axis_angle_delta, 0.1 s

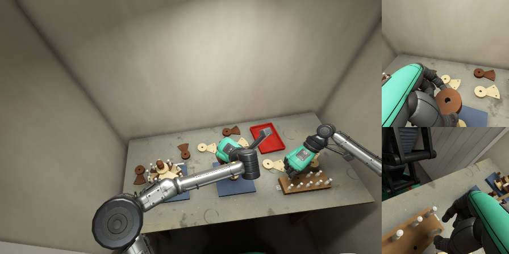R 443 -242 947, -5 -2 -100, -43 90 0, 15, tips 15 26 124, 15 67 125, 7 43 74, -10 41 66, -21 39 60. L 511 5 1107, 26 -33 -91, -79 -61 0, 27, tips 15 -19 124, 14 -76 125, 6 -45 63, -10 -43 56, -22 -42 51. Base. Camera 158 139 1741, 62 2 -79, -11 -99 -12

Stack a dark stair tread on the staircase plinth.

right position: 0.0 0.0 0.0; rotation: -0.30 -0.83 -0.46 0.2; gripper: 1.5; thumb: 0.0 0.0 0.0; index: 0.0 0.0 0.0; middle: 0.0 0.0 0.0; ring: 0.0 0.0 0.0; little: 0.0 0.0 0.0
left position: -0.2 -0.4 -0.9; rotation: -0.25 0.77 -0.59 0.3; gripper: 1.2; thumb: 0.1 -2.3 -0.5; index: 0.3 2.3 -0.5; middle: 0.0 0.1 0.1; ring: 0.0 0.0 0.0; little: 0.0 0.0 0.0
base: 0.0 0.0 0.0
